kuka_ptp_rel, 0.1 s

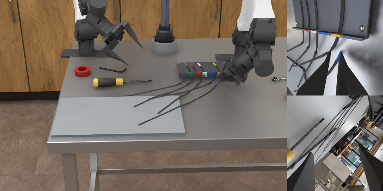R joints 27 -36 159 -1 62 29, 253 -93 81, 46 75 -47, -42 65 63, 75. L joints -5 13 125 54 47 -18, 273 212 16, -9 -69 -72, 12 71 -69, 16. Camera 1754 105 754, -87 -9 -48, -10 99 -1

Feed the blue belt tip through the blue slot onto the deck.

L: PTP_REL {A1 3.64, A2 -1.99, A3 -0.67, A4 -0.53, A5 4.95, A6 2.89}
